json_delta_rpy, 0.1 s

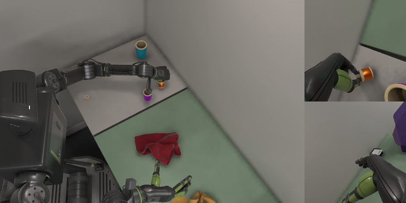R 510 -177 1210, 52 79 -33, 83 -56 -5, 96, tips 15 -12 123, 21 106 124, 4 106 125, -13 107 122, -28 104 102. L 560 440 856, -1 41 -91, -100 -2 0, 2, tips 15 -34 124, 16 -58 125, 7 -45 63, -10 -42 56, -22 -42 51. Base. Camera 397 -431 2118, 7 50 -86, 100 -10 2

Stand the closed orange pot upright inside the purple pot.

{"left": {"position": {"x": 0.6, "y": 0.2, "z": 0.5}, "rotation": {"roll": 3.7, "pitch": 0.2, "yaw": 0.9}, "grip": 0.00}}
